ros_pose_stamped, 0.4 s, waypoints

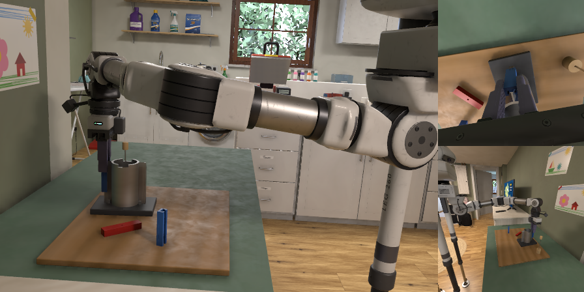R 755 -324 116, 0 0 -100, -13 -99 0, 18. Base. Camera 671 621 372, -19 -96 -21, -98 18 5
pose: {position: {x: 0.7546, y: -0.3244, z: 0.1156}, orientation: {x: -0.998, y: 0.067, z: -0.001, w: 0.002}}
gripper: {position: 0.0181}
base: {forward: 0.0000, left: 0.0000, turn_left: 0.000}

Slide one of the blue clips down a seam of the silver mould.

pose: {position: {x: 0.7540, y: -0.3239, z: 0.0886}, orientation: {x: -0.998, y: 0.067, z: -0.002, w: 0.001}}
gripper: {position: 0.0001}
